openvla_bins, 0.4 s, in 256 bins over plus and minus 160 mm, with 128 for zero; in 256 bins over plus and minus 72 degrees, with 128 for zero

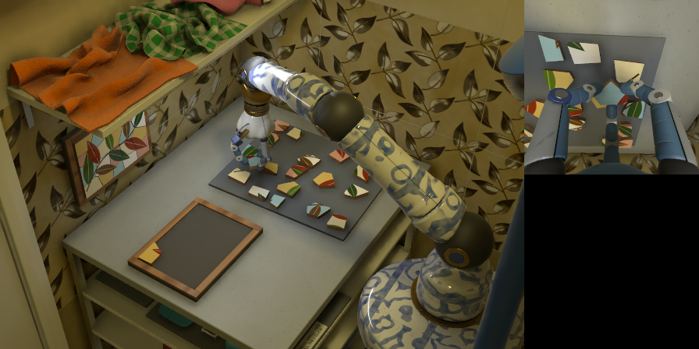R -18 -37 1803, -3 77 63, -51 -56 66, 32, tips 0 -24 146, 20 12 146, -21 12 146. Base. Camera 1206, -1 -76 -65

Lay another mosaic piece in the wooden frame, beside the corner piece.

93 153 94 129 83 95 30 128 128 128 128 128 128 128 128 128 128 128 128
